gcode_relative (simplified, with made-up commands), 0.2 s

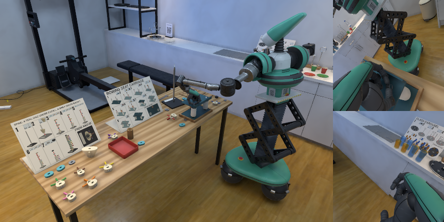R 547 -363 169, 27 22 -94, 64 -77 1, 34, tips 16 13 110, 15 80 110, 6 44 74, -10 40 66, -21 39 60. L 237 582 123, 0 -1 -100, 25 97 -1, 1, tips 18 -36 105, 20 -60 107, 6 -43 71, -10 -40 64, -21 -39 57. Base. Camera -1009 1512 940, 76 -43 -49, -49 -87 1

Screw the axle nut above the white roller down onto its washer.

T1 G91 G1 X0.0 Y0.0 Z0.0 A0.0 B0.0 C0.0 S34.0
T2 G91 G1 X-0.3 Y0.1 Z0.0 A0.0 B0.0 C13.3 S4.7
T2 M100 (thumb) -0.1 2.3 1.5
T2 M100 (index) 0.6 -2.0 0.3
